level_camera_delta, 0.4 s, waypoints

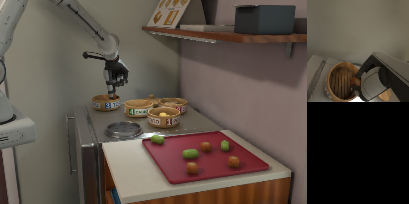R -204 363 1518, 0 100 -1, 10 1 100, 11, tips 22 43 176, 22 87 178, 9 63 91, -14 60 82, -31 59 74. Base. Camera 440, 0 26 97, 100 0 0

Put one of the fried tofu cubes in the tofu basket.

R500530500500500500489t500503499i500498499m500500500r500500500l501499501 B500500500
